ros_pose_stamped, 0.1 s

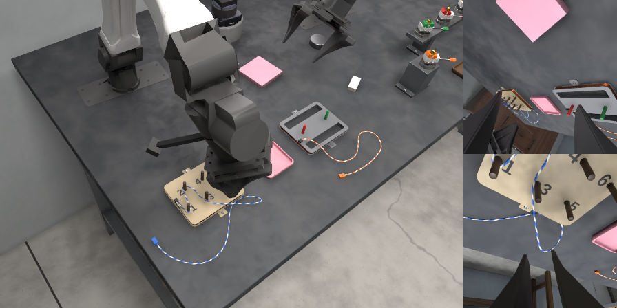R 454 -267 73, 31 34 -89, -80 60 -5, 24. L 250 38 110, 13 -64 -75, 69 61 -40, 75. Camera 743 -493 651, -48 37 -80, 53 84 7
right_pose: {position: {x: 0.4543, y: -0.2666, z: 0.0730}, orientation: {x: -0.440, y: 0.867, z: 0.083, w: 0.221}}
right_gripper: {position: 0.0240}
left_pose: {position: {x: 0.2501, y: 0.0377, z: 0.1100}, orientation: {x: 0.328, y: 0.877, z: -0.298, w: 0.186}}
left_gripper: {position: 0.0750}

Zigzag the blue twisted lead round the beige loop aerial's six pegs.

right_pose: {position: {x: 0.4727, y: -0.2548, z: 0.0573}, orientation: {x: -0.441, y: 0.867, z: 0.094, w: 0.212}}
left_pose: {position: {x: 0.2500, y: 0.0377, z: 0.1101}, orientation: {x: 0.328, y: 0.877, z: -0.298, w: 0.186}}
